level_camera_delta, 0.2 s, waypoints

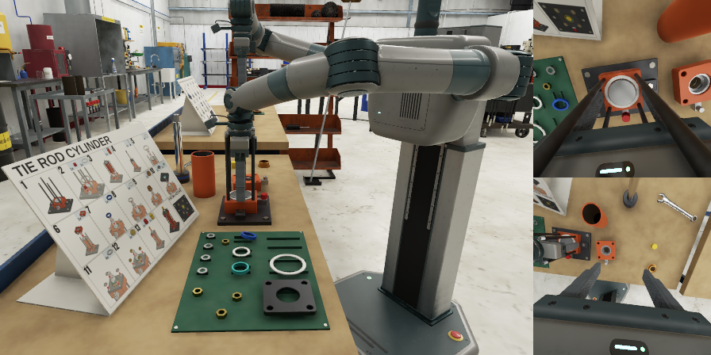R -79 112 1204, 0 100 0, -3 0 100, 94. L -70 369 944, 0 100 0, -4 0 100, 86. Base. Camera 430, 0 33 94, 100 -1 0

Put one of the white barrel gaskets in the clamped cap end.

R500499500 L500443500500500500506 B500500500
